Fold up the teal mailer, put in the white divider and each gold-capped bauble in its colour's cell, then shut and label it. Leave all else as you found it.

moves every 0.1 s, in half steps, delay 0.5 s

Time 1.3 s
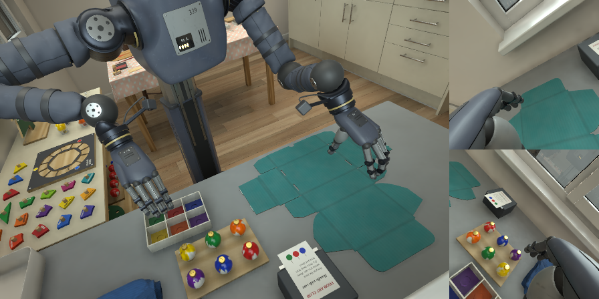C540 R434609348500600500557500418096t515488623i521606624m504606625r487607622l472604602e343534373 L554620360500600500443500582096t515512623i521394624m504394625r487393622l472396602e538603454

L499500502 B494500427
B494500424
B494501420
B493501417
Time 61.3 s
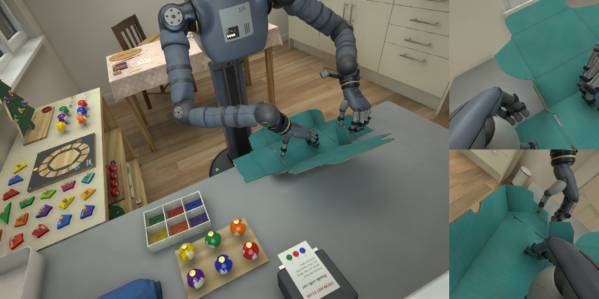C540 R538658424503600499595497530096t513488623i521601626m504608624r488607621l472604602e442617444 L584651436477596482470511595038t515480624i521427626m504427625r487427622l473424609e611606545

L479492570477496465500t500510500i500490500m500490500r500489500l500490500
L472490587470496458500l500492500
L472494587469496460500l500496500e447512614
L475506577466496465500e424518616
L480530554464496475500
L488552533465498484500
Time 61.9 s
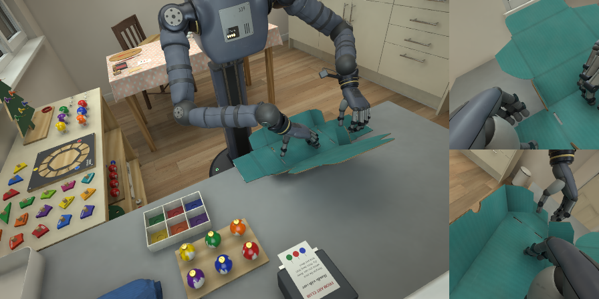C540 R538658423503600500595497530096t513487623i521601626m504607624r488607621l472604602e442617444 L583651441485596477470518594046t515484625i521422626m504422625r487422622l473420609e609606554

L498560511475500490500
L505552489486500495500
L513530466
L516506458500502500500
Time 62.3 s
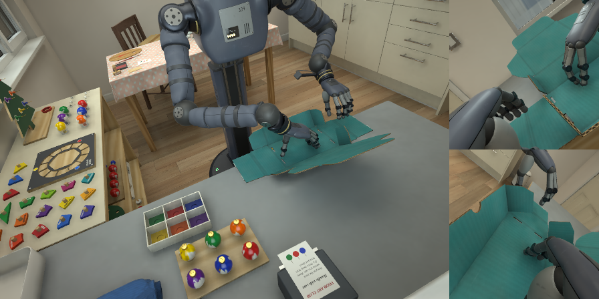C540 R538658424503600499595497530096t513488623i521601626m504608624r488607621l472604602e442617444 L578650457511588454476547585058t515490624i521417626m504417625r487416622l473414609e593611577

L512480467502506501500
L506460484504510501500
L505444489513516495500
L509438487525522488500
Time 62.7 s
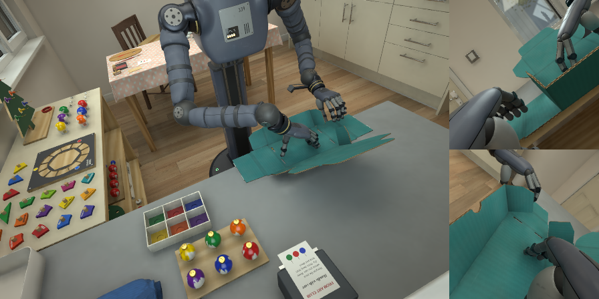C540 R538658424503600499595497530096t512488623i521601626m504608624r488607621l472604602e442617444 L578660458516579441479561576058t515490624i521417626m504417625r487416622l473414609e574620582

R493528500 L507436486532532488500
L498434484535538495500t500496500
L490436483533538501500
L479442481528536505500t499495500
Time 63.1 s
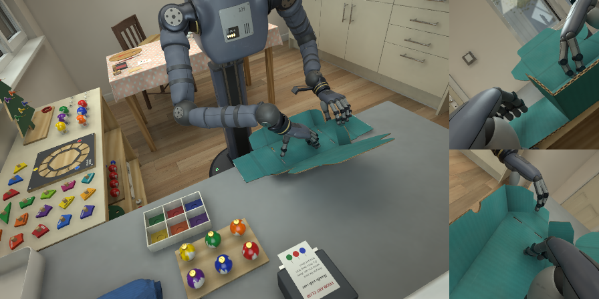C540 R538658424503600499595497530096t513488623i521601626m504608624r488607621l472604602e442617444 L580654453513580442483560578059t515491624i521417626m504417625r487416622l473414609e591614576

L471448478523536508500
L455452470520538509500
L438454460520540506500t500497500
L423462457516540501500
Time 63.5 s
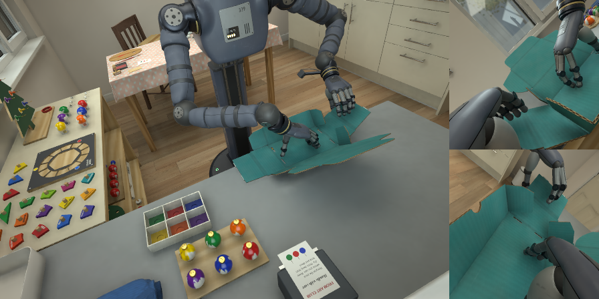C540 R538658424503600499595497530096t513488623i521601626m504608624r488607621l472604602e442617444 L580641451507591458507541591060t515492624i521417626m504417625r487416622l473414609e618589561

L420472461510540499500
L428476464506538499500
L437474465507538497500
L451462469508538496500
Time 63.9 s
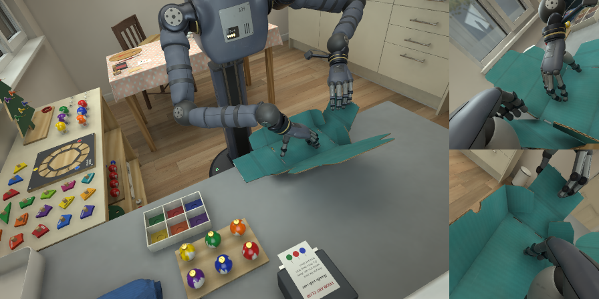C540 R538658424503600499595497530096t512488623i521601626m504608624r488607621l472604602e442617444 L572631447494596474530527592057t514489624i521417626m504417625r487416622l473414609e624582547

L468448476508540496500t501499500
L484454484505532496500
L494478491t501500500
Lt500501500
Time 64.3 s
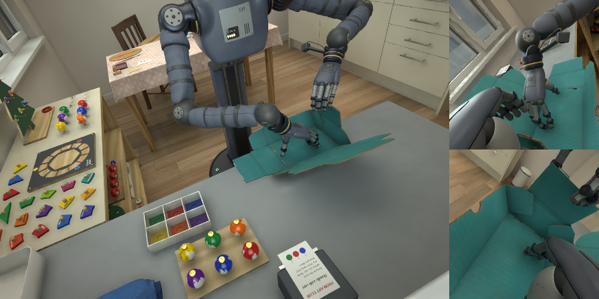C540 R538658424503600499595497530096t512488623i521601626m504608624r488607621l472604602e442617444 L556624440489598483555520581057t514489624i521417626m504417625r487416622l473414609e622586528

hold
L502502497t500501500
Lt500501500
hold
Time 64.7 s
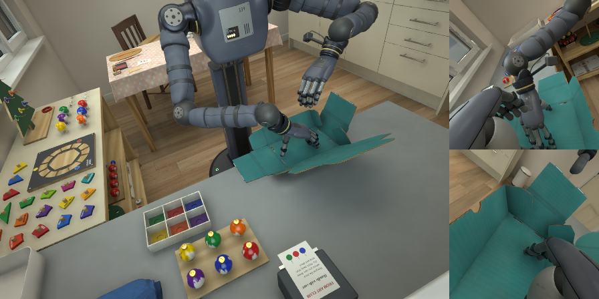C540 R538658424503600499595497530096t512488623i521601626m504608624r488607621l472604602e442617444 L550615436489599490574514565056t515488624i521417626m504417625r487416622l473414609e621584518

L502502497
hold
L502500497
hold
